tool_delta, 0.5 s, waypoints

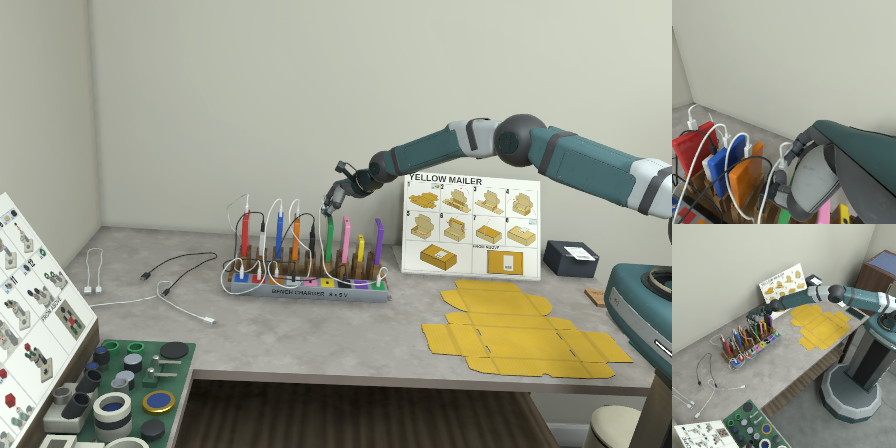R 15 514 1372, -53 85 -7, -11 1 99, 2, tips 19 35 107, 19 59 108, 7 45 66. Base. Camera 707, 4 37 93, 100 -10 0

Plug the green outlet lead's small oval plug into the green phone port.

R490516510496503501498t500505498i500496499m500500499 B500500500
